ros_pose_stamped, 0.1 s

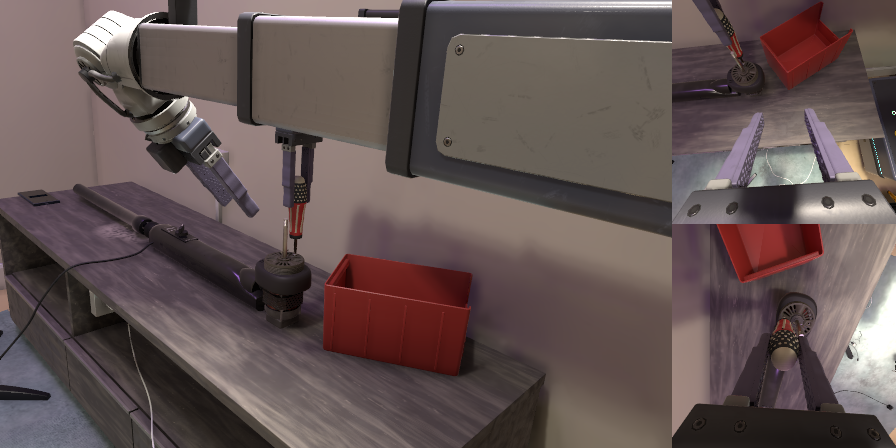R 806 -166 236, 0 0 -100, -13 99 0, 33. L 699 40 289, -1 -63 -78, -100 1 0, 50. Camera 133 440 493, 65 -69 -32, -71 -70 6
right_pose: {position: {x: 0.8060, y: -0.1656, z: 0.2364}, orientation: {x: 0.064, y: -0.998, z: 0.000, w: 0.001}}
right_gripper: {position: 0.0326}
left_pose: {position: {x: 0.6989, y: 0.0405, z: 0.2891}, orientation: {x: 0.665, y: -0.668, z: 0.234, w: 0.237}}
left_gripper: {position: 0.0505}

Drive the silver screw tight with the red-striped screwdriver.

right_pose: {position: {x: 0.8063, y: -0.1655, z: 0.2355}, orientation: {x: -0.188, y: -0.982, z: 0.000, w: 0.001}}
right_gripper: {position: 0.0012}
left_pose: {position: {x: 0.6992, y: 0.0404, z: 0.2886}, orientation: {x: 0.665, y: -0.668, z: 0.234, w: 0.237}}
